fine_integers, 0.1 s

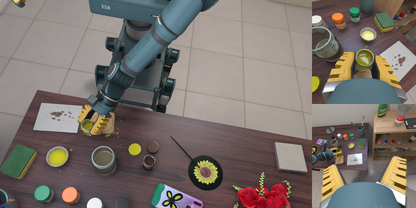R 475 -334 1099, 77 13 -62, 16 -99 0, 87. L 653 -56 831, 65 -41 -64, -57 -82 -6, 37. Camera 998 143 1596, -52 0 -85, -15 98 9
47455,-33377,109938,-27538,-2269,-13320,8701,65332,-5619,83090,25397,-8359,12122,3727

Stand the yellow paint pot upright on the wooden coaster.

47459,-33379,109922,-27542,-2265,-13318,8699,63498,-4792,82890,25528,-6435,13049,2751
